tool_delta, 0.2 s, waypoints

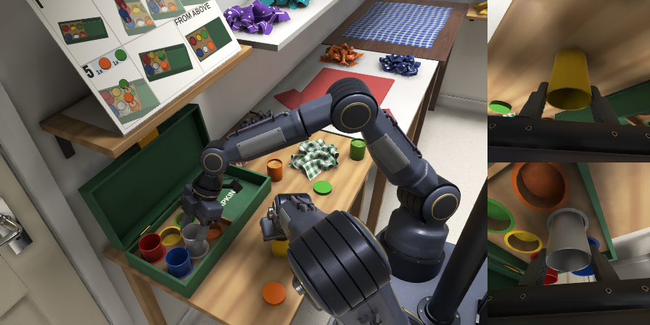R -188 714 590, -38 88 -28, 60 0 -80, 55. L 37 741 603, -8 88 46, -98 0 -19, 56. Base. Camera 802, -5 64 77, 100 8 0

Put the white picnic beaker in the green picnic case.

R503500505500500500497 L500500501500500500497 B500500500
